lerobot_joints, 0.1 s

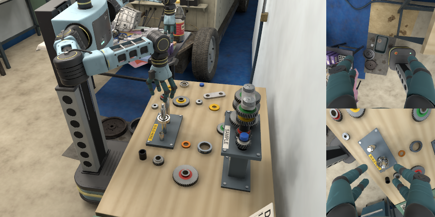R joints 107 67 -101 109 -83 93 -102, 446 -306 209, 1 0 -100, 81 -59 1, 54, tips 19 -35 131, 19 35 131, -19 35 131, -19 -35 130. L joints 127 93 -126 122 -91 92 -60, 364 375 165, 0 0 -100, 0 -100 0, 112, tips 19 66 131, 19 -66 131, -19 -66 131, -19 66 131. Torso joints 730. Base. Camera 652 -1207 828, -18 78 -60, 98 19 -5
{"right_j1.pos": 107.0, "right_j2.pos": 66.6, "right_j3.pos": -100.6, "right_j4.pos": 108.9, "right_j5.pos": -82.6, "right_j6.pos": 92.6, "right_j7.pos": -102.4, "right_grip.pos": 49, "right_thumb_x.pos": 18.7, "right_thumb_y.pos": -35.2, "right_thumb_z.pos": 130.8, "right_index_x.pos": 18.6, "right_index_y.pos": 35.3, "right_index_z.pos": 130.9, "right_middle_x.pos": -18.6, "right_middle_y.pos": 35.2, "right_middle_z.pos": 130.9, "right_ring_x.pos": -18.6, "right_ring_y.pos": -35.4, "right_ring_z.pos": 130.4, "left_j1.pos": 127.1, "left_j2.pos": 93.1, "left_j3.pos": -125.8, "left_j4.pos": 122.2, "left_j5.pos": -90.6, "left_j6.pos": 91.9, "left_j7.pos": -60.2, "left_grip.pos": 100, "left_thumb_x.pos": 18.6, "left_thumb_y.pos": 66.1, "left_thumb_z.pos": 131.0, "left_index_x.pos": 18.6, "left_index_y.pos": -66.1, "left_index_z.pos": 131.1, "left_middle_x.pos": -18.6, "left_middle_y.pos": -66.1, "left_middle_z.pos": 131.1, "left_ring_x.pos": -18.6, "left_ring_y.pos": 66.1, "left_ring_z.pos": 131.0, "t1.pos": 730.3, "forward.pos": 0.0, "left.pos": 0.0, "turn_left.pos": 0.0}

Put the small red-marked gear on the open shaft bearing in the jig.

{"right_j1.pos": 108.5, "right_j2.pos": 60.6, "right_j3.pos": -100.3, "right_j4.pos": 111.7, "right_j5.pos": -80.0, "right_j6.pos": 92.7, "right_j7.pos": -85.3, "right_grip.pos": 49, "right_thumb_x.pos": 18.6, "right_thumb_y.pos": -35.5, "right_thumb_z.pos": 130.8, "right_index_x.pos": 18.6, "right_index_y.pos": 35.6, "right_index_z.pos": 130.9, "right_middle_x.pos": -18.6, "right_middle_y.pos": 35.5, "right_middle_z.pos": 130.9, "right_ring_x.pos": -18.6, "right_ring_y.pos": -36.0, "right_ring_z.pos": 130.4, "left_j1.pos": 127.0, "left_j2.pos": 93.1, "left_j3.pos": -125.9, "left_j4.pos": 122.2, "left_j5.pos": -90.6, "left_j6.pos": 91.8, "left_j7.pos": -60.3, "left_grip.pos": 100, "left_thumb_x.pos": 18.6, "left_thumb_y.pos": 66.1, "left_thumb_z.pos": 131.0, "left_index_x.pos": 18.6, "left_index_y.pos": -66.1, "left_index_z.pos": 131.1, "left_middle_x.pos": -18.6, "left_middle_y.pos": -66.1, "left_middle_z.pos": 131.1, "left_ring_x.pos": -18.6, "left_ring_y.pos": 66.1, "left_ring_z.pos": 131.0, "t1.pos": 730.8, "forward.pos": 0.0, "left.pos": 0.0, "turn_left.pos": 0.0}
